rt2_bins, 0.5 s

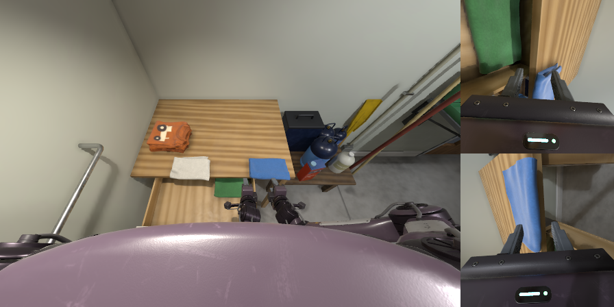R 398 -218 489, 81 0 -59, -59 1 -81, 48. L 398 -76 489, 81 0 -59, 59 -1 81, 48. Base. Head 0 58. Camera 122 -2 1235, 53 0 -85, 0 -100 0

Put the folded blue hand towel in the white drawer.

0 128 129 128 127 128 128 144 128 129 128 127 128 128 144 128 96 128 128 128
